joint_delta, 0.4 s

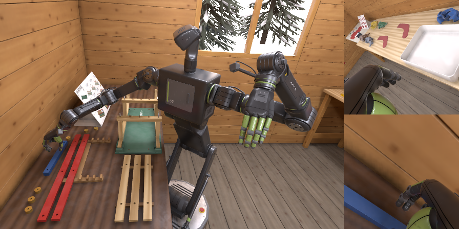R joints 29 52 -28 81 23 -73 64, 523 -506 67, -1 -1 -100, 63 -77 0, 39, tips 15 20 125, 24 73 126, 6 74 125, -10 40 66, -21 39 60. L joints 121 82 -70 114 89 -106 39, 360 400 488, 1 0 -100, -99 -17 -1, 96, tips 15 12 123, 21 -106 124, 4 -106 125, -13 -107 122, -28 -104 102. Torso joints 460. Base. Camera 947 493 831, -74 -46 -48, -56 82 7

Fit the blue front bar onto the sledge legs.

R491473491453476543506500t500500500i500500500r500500500l500500500 B500500500
